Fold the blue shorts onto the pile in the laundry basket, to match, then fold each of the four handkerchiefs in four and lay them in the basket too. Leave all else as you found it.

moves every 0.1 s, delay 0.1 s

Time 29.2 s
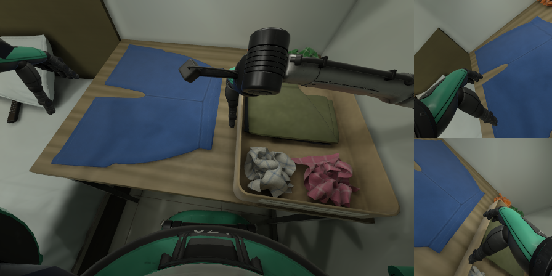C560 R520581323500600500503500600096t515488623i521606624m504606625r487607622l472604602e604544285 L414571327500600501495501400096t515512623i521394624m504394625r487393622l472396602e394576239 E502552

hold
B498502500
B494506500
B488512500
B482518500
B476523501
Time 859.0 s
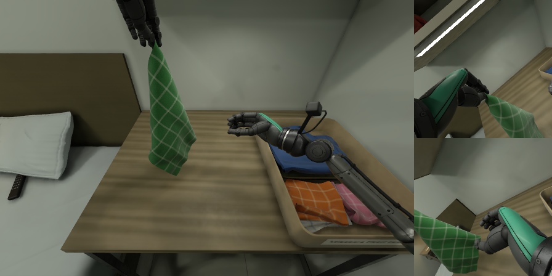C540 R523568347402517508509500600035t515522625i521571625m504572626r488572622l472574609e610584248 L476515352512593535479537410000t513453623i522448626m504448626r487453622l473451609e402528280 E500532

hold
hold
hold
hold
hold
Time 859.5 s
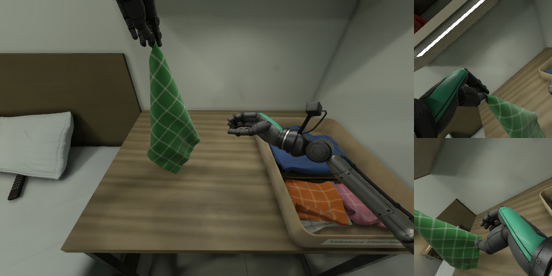C540 R523568347402517508509500600035t515522625i521571625m504572626r488572622l472574609e610584248 L476515352512593535479537410000t513453623i522448626m504448626r487453622l473451609e402528280 E500532

hold
hold
hold
hold
hold
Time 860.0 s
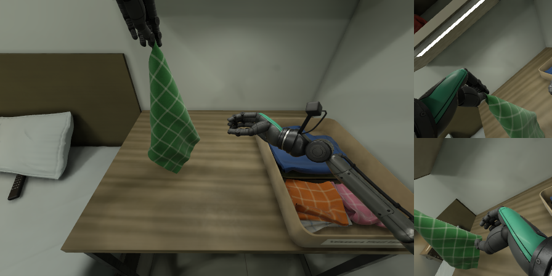C540 R523568347402517508509500600035t515522625i521571625m504572626r488572622l472574609e610584248 L476515352512593535479537410000t513453623i522448626m504448626r487453622l473451609e402528280 E500532

hold
hold
hold
hold
hold
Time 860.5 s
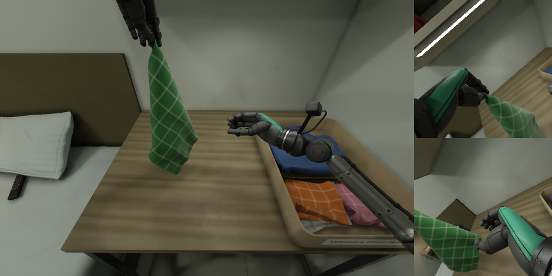C540 R523568347402517508509500600035t515522625i521571625m504572626r488572622l472574609e610584248 L476515352512593535479537410000t513453623i522448626m504448626r487453622l473451609e402528280 E500532

hold
hold
hold
hold
hold
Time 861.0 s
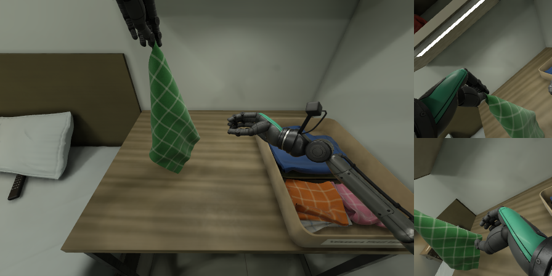C540 R523568347402517508509500600035t515522625i521571625m504572626r488572622l472574609e610584248 L475515352512593535479537410000t513453623i522448626m504448626r487453622l473451609e402528280 E500532

hold
hold
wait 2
R500500501500498500500 L500500499500505500500
R500501503500496500500 L500500499500511500500
R499501504500495500500 L499500499501513499500
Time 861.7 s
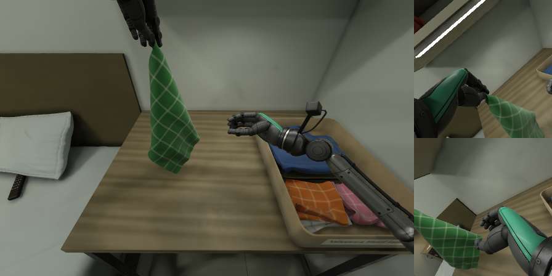C540 R523568348402517507507500600035t515522625i521571625m504572626r488572622l472574609e609584248 L476515351514593535474537411000t512452622i522448626m504448626r487453622l473451609e401529280 E500532

R499500504500496501500 L498500499501512499500
R500500503500496501500 L499500498500512500500
R500501504500496500500 L499499498500512500500
R500501504500496500500 L500499498500513499500
R500501504500496501500 L499500498500513499500
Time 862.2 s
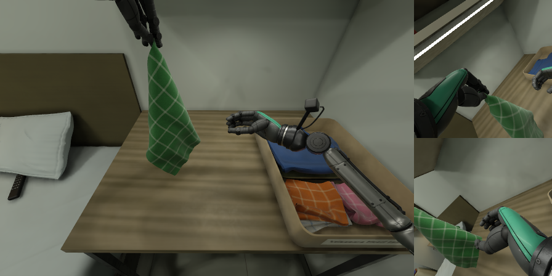C540 R522569349401516499499500600035t515522625i521571625m504572626r488572622l472574609e607584251 L476515351522592532455538419000t512452622i522449626m503448626r487453622l473451609e399532278 E500532

R500501504500496501500 L499500498500513500500
R499500503500495500500 L500500498500512500500
R500500503500495500500 L501500499500512499500
R500501504500496501500 L500500499500512499500
R500501504500496501500 L500500498500513500500
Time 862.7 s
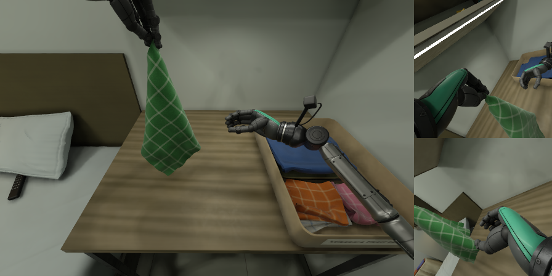C540 R522569351402515490490500600035t515522625i521571625m504572626r488572622l472574609e604585255 L476515350529592526438539432000t512452622i522449626m503448626r487453622l473451609e399535278 E500532

R500501503500496500500 L499500498500513500500
R500501503499496500500 L500499498500513499500t508469482
R500501504499496501500 L500500499500512499500
R500500504500496501500 L500500499500512499500
R500501504500496500500 L500500499500512500500e505500504
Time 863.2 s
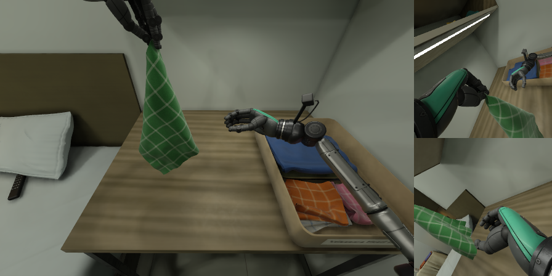C540 R522570353402514483483501598035t515522625i521571625m504572626r488572622l472574609e601586259 L476515349535592519424540448000t512452622i522449626m503447627r487453622l473451609e401537280 E500532

R500501504500496500500 L500499498500512500500
R499501503500496501500 L500499498500512499500
R499501503500496501500 L500501498500513499500
R500500504500496500500 L500500499500513500500
R500500504500495500500 L500500499500512500500
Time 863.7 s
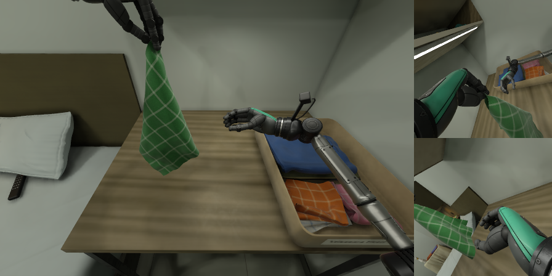C540 R522571354404513475475501597035t515522625i521571625m504572626r488572622l472574609e597586263 L476515348539591511415541467000t511451622i522450626m503446627r487453622l473451609e404537283 E500532

R500501504500495501500 L501500499500512499500m502515492
R500501503500496501500 L501500499500512499500
R499500503500496500500 L500499499500512500500
R499501503500496500500 L500499498500513500500
R500501504500496501500 L500500498500513500500
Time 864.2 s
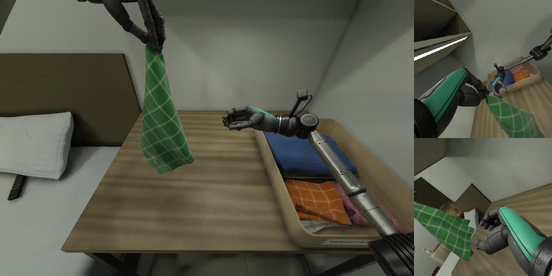C540 R521571356406512467467500594035t515522625i521571625m504572626r488572622l472574609e594584267 L476515347542591502410541487000t512451622i522451625m509444628r487453622l473451609e410536287 E500532

R500501504500496501500 L500500499500512500500
R499501504500496500500 L501500499500512500500
R499501503500496500500 L501499498500512500500
R500500503500496501500 L501499498500512500500
R500500504500496501500 L500500498500512500500
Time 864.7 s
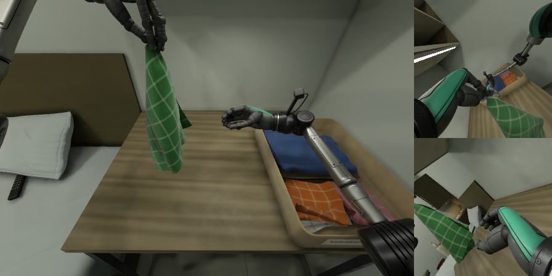C540 R521572358409511460460500592035t515522625i521571625m504572626r488572622l472574609e591582272 L476515346541591492409542507000t509449621i521455624m510442629r487453622l473451609e418533291 E500532

R500501504499496500500 L500500499500512499500
R500500502500497500500 L501500499500508499500
hold
hold
hold
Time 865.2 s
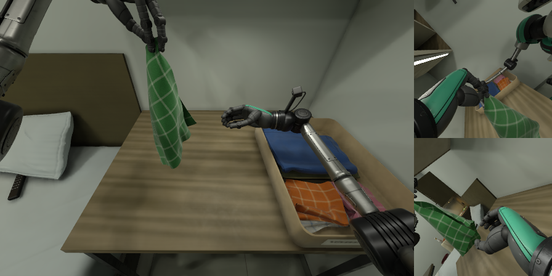C540 R521572359411510456455500590035t515522625i521571625m504572626r488572622l472574609e588580275 L477516345541590487412543520000t509449621i520458623m510442629r487453622l473451609e424530293 E500532

hold
hold
R500500500
hold
hold
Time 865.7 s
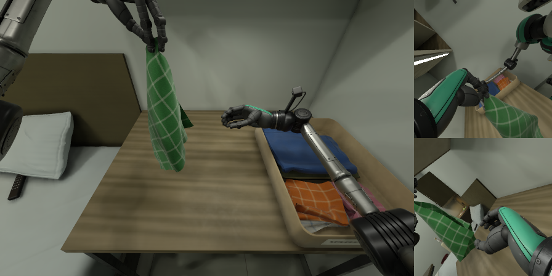C540 R521572359411510456456500590035t515522625i521571625m504572626r488572622l472574609e588580276 L477516345541590487412543520000t509448621i520459622m510442629r487453622l473451609e424530293 E500532

Li499511494
hold
hold
hold
hold
